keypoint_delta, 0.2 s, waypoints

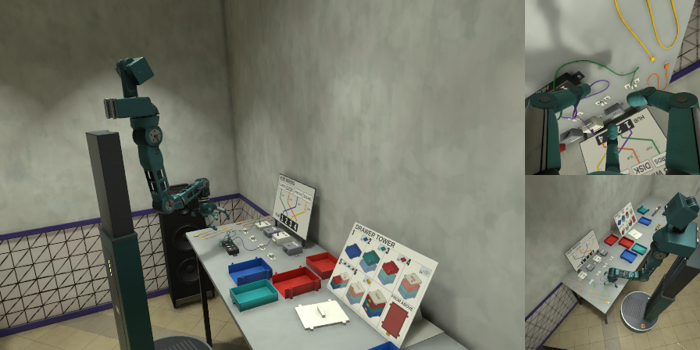R -289 705 1919, 45 83 32, 45 -52 72, 71, tips 0 -46 152, 27 16 138, -48 28 152. Base. Camera 825, -1 23 97, 100 6 0

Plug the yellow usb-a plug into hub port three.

R485501534508491510514509459t500512487i494496499m510494499
